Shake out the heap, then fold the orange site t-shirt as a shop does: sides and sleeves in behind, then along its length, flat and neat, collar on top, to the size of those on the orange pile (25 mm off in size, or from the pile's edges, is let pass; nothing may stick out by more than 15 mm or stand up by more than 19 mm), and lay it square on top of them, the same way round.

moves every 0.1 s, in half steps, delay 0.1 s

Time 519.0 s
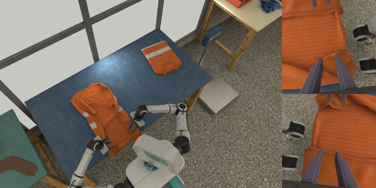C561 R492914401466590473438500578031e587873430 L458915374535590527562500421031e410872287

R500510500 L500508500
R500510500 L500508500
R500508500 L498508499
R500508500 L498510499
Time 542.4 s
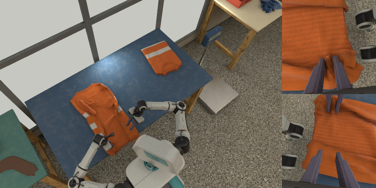C561 R490904405465590473438500579034e584868431 L456921376520597516562500421017e411873299

L499510497498500499495
hold
L500510500500500500493
L501510498499500502493
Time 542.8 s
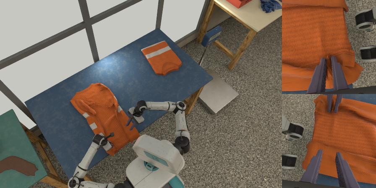C561 R490904405465590473438500579034e584868431 L456921376520597516562500421006e411873299

L499510497
hold
L499508497498500499500
hold
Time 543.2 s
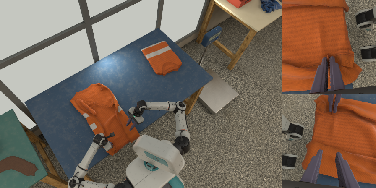C561 R490904405465590473438500579034e584868431 L456921376520597516562501421006e411873299

hold
L499510497
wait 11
L499508497
hold
L501510498
hold
hold
hold
hold
hold
L499508497
hold
hold
L499510497
hold
hold
hold
hold
hold
hold
hold
hold
hold
hold
L499508497
hold
hold
L501510498
hold
hold
hold
L499508497
hold
hold
hold
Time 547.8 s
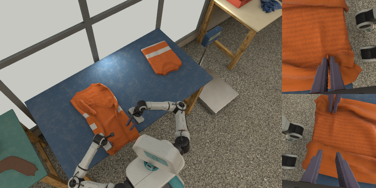C561 R490904405465590473438500579034e584868431 L456921376520597516562501421006e411873299

L499510497
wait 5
L500500500
L501498498
L503494499500500500490
L504486500
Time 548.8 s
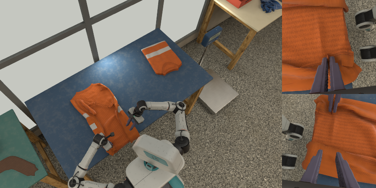C561 R490904405465590473438500579034e584868431 L456920376520597516561500421006e411872299

L506482501
L510484503
L513486505
L515488506
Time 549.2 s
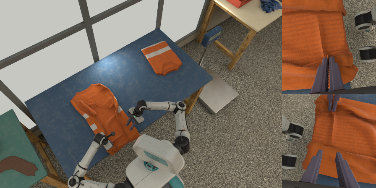C561 R490904405465590473438500579034e584868431 L458917377520597516562500421004e411871301

L511492504
hold
hold
hold
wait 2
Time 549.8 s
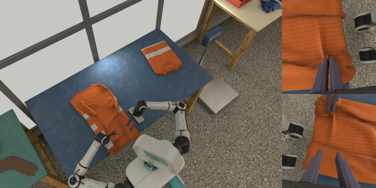C561 R490904405465590473438500579034e584868431 L459916377520597516562500421004e412871303

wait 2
L497500498
L494500499
L494500499
L495500497500500500510
L497500498500500500509
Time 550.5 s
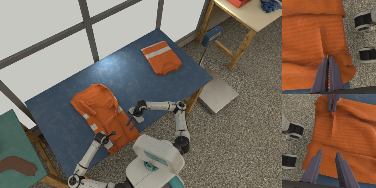C561 R490904405465590473438500579034e584868431 L458916377520597516562500421004e411871302

hold
hold
hold
hold
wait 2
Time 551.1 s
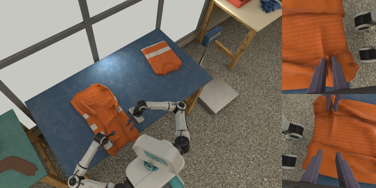C561 R490904405465590473438500579034e584868431 L458916377520597516562500421013e411871302

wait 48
L500502500
L500504500500500500493
L500504500500500500493
L500502500500500500493
hold
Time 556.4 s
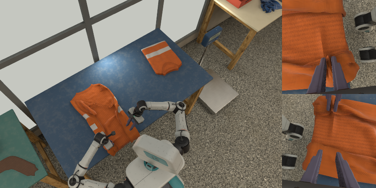C561 R490904405465590473438500579034e584868431 L458917377520597516562500421004e411871302

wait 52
L502496501
L505492503
L508490507
L509490508
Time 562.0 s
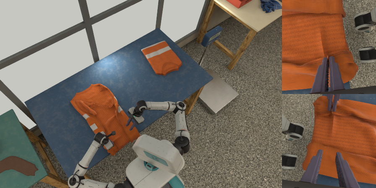C561 R490904405465590473438500579034e584868431 L459915377520597516561500421004e412870303

L511492509
L510496510
L510498510
L509500508
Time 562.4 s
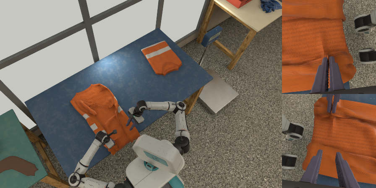C561 R490904405465590473438500579034e584868431 L461914379520597516561500421004e413870306

L505500503
hold
hold
hold
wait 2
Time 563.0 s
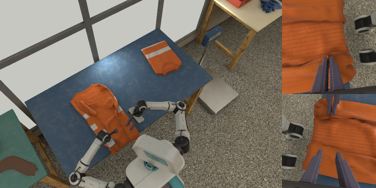C561 R490904405465590473438500579034e584868431 L462914380520597516562500421004e413870307

L503500502501500498500
L509500505
L509500508502500497500
L509500508503500495500
L509502508503498495500
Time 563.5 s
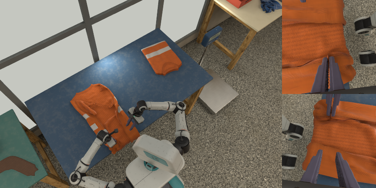C561 R490904405465590473438500579034e584868431 L464914381522596517562500421004e413871307

L509502508503498495500
L509504508505500496500
L510506506506500494500
L509512505506500494500
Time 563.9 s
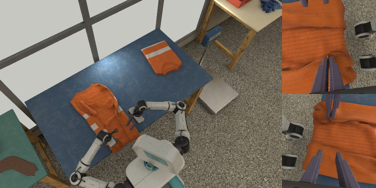C561 R490904405465590473438500579034e584868431 L466915383525595520562500422004e413873306

L506516506505500496500
L504516505502500497500
L503512504502500497500
L502508501
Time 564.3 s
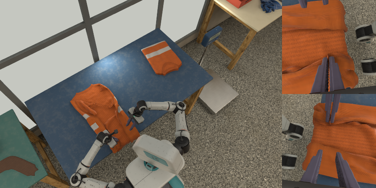C561 R490904405465590473438500579034e584868431 L467918384529593522562500422004e414875304

hold
hold
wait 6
L498504499
L497508498
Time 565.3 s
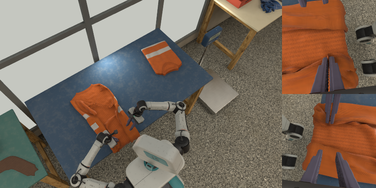C561 R490904405465590473438500579034e584868431 L467918384529593523562500422004e414875304

L495510497
L497508498500500500509
L497506498
L497504496500500500514
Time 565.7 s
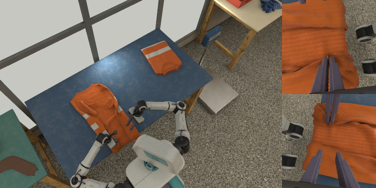C561 R490904405465590473438500579034e584868431 L466920383529593523562500421004e414876303

hold
L500502496500500500511
L501502494
L499502493500500500505
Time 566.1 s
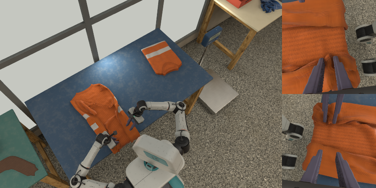C561 R490904405465590473438500579034e584868431 L466920383529593523562500422023e413876302

L499500493
L501500494498500499505
L501502494
L501502494500500500503
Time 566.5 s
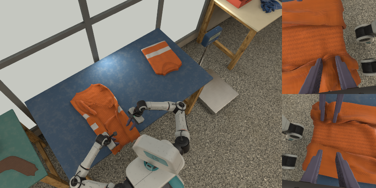C561 R490904405465590473438500579034e584868431 L466920381530593523562500422032e413876301

L502500492
L501500494
L501502494
hold
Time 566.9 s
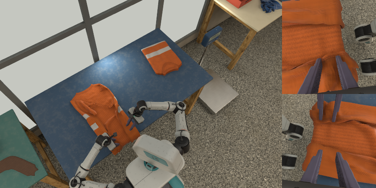C561 R490904405465590473438500579034e584868431 L466920380529593523562500422035e413876299

hold
L501500498
L501494498
L498484499
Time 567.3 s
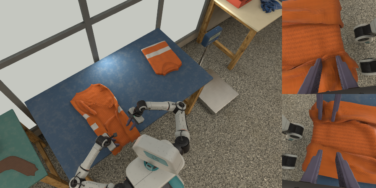C561 R490904405465590473438500579034e584868431 L467920379530593523562500422035e413876299

L494474499
L488466500
L480460498
L473456499
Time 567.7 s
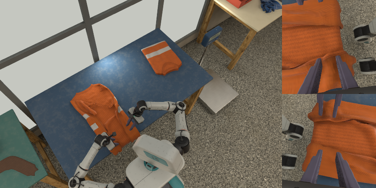C561 R490904405465590473438500579034e584868431 L464913379529593523562500422035e411872299

L473458499
L476464498
L484480500
hold
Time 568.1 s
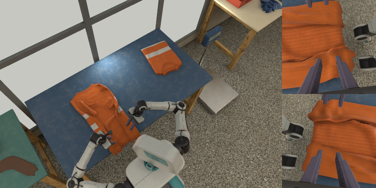C561 R490904405465590473438500579034e584868431 L459905379530593523562500422035e410869299

hold
hold
hold
R491496511502500501500 L490494510502500501500
R485492523503500502500 L481490521503500502500
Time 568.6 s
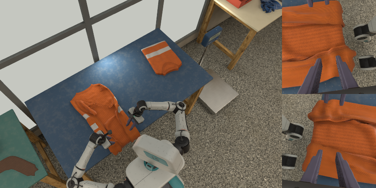C561 R489904406465590474438499579034e583868431 L458905380529593523562500422035e410869299

R478488531504500500500 L474488529503500504500
R474486534506500501500 L470486533504500505500
R471486539505500503500 L466484536504500505500
R469486542507500504500 L462482539505500503500
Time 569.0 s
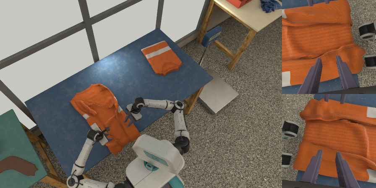C561 R484901413464590477438496578034e578866432 L452902387527593526562504422035e411866303

R467482546508500502500 L460482542507500504500
R466482548508500502503 L457482545506500506500
R465482549507502504500 L458480545506500506500
R465484549507502504500 L458480545506500506500
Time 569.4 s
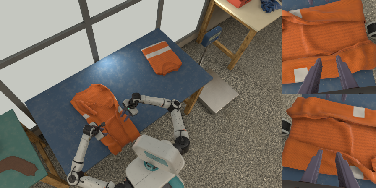C561 R477897424462591481438491578034e572863432 L443898396524592530561509422035e412864308

R464482548510500503500 L458480545508500507500
R464482548510500503500 L457480545506498506500
R467482546508502502500 L460482542507498504500
R470482545507502504500 L461482540507500504500
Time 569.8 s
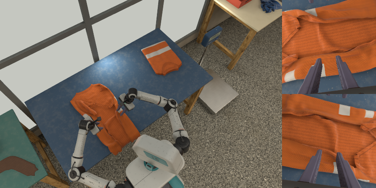C561 R469893435461591487439485578037e565859432 L434893406521592534561515422035e413860314

R470484541507500504500 L465484538506500506500
R472486537505500503500 L469484535506500506500
R477488533506500501500 L472486530
R481490526506500501500 L476488526503498502500
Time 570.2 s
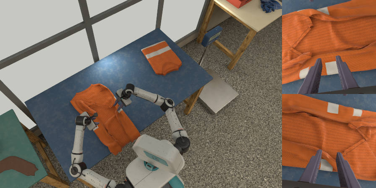C561 R463890443459591491439481577037e559855431 L426890414518591537560519423035e415857319

R489494515 L488494514
L496500503502500501500
L500500500
hold
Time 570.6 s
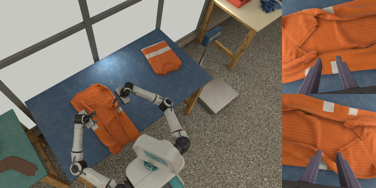C561 R462889445459591492439479577037e557854430 L425889416518591538561521423035e416856320

B501500500
B508500500
B521500500
B535500500
B547500500
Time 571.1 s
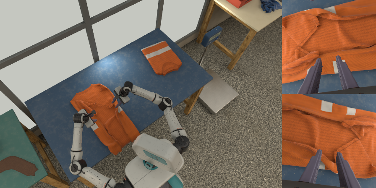C561 R458889449459591492439479577037e552854437 L422889420517591539561521423035e411856327

B555500501
B559500501
B558500500
B552500500
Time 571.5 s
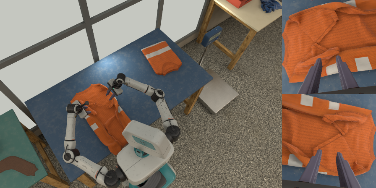C561 R443889469459591492439479577037e537854457 L406889440518591538561521423035e395856346

B542500500
B530500500
B516500500
hold
